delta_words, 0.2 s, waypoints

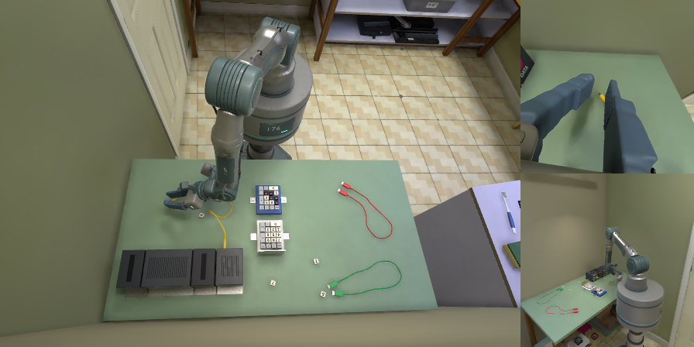R -264 962 354, -85 53 5, 16 17 97, 22. Base. Camera 1039, 6 90 43, 100 -6 0

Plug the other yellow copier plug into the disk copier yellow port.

R left 11 down 4 away 2 tipaway 5 ccw 14 tipleft 5 B500500500
